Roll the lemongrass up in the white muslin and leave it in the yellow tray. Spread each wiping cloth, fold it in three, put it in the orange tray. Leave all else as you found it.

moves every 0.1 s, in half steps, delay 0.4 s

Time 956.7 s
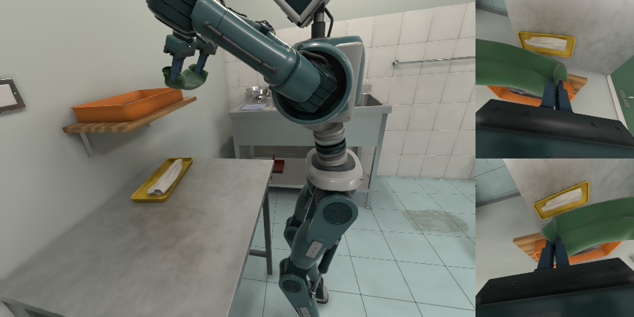C525 R453513489450586508476495403006e526481541 L441512445454587518470504405005e476476362

R427492523e469504472 L427492523
R427494523 L427492523501500504500
R427494523501500502500 L427494523
R431498521501500504500 L431496521
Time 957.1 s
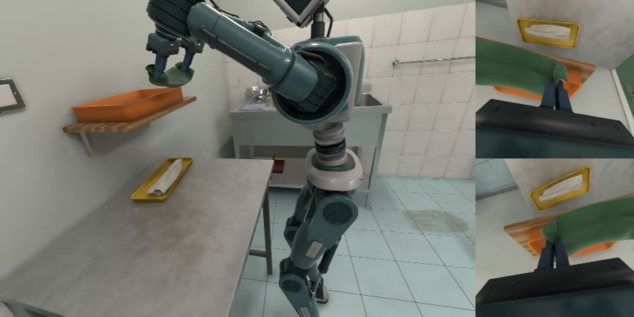C525 R438511494450586509476496403006e520482536 L425511449452586518470504405005e472479370

R435502520 L435502520501500502500
R439508521 L439508519e497514552
R443512518 L443514518
R448516516 L448514516
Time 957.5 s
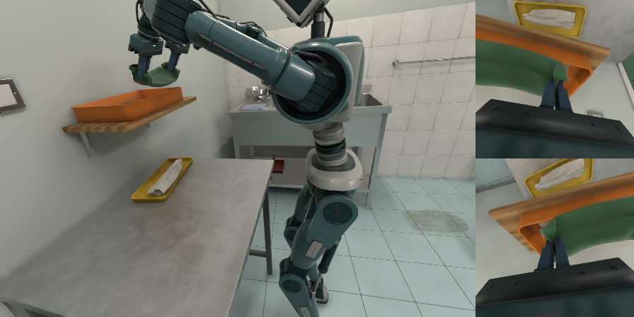C525 R422510498449585509476496403006e512485529 L410510454452585519470504405005e470482380

R452516514 L454516514
R460516512 L462516511
R467518509 L468518511
R475520507500500500500 L474520509500500500500
